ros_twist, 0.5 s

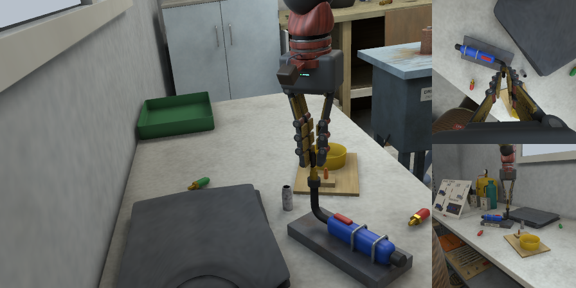R 681 -70 944, 0 0 -100, 48 -87 0, 12. Camera 1091 444 1264, -37 -84 -40, -89 45 -12

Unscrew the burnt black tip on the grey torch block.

twist: {linear: {x: 0.000, y: 0.000, z: 0.000}, angular: {x: 0.00, y: 0.00, z: 0.00}}
gripper: {position: 0.000}
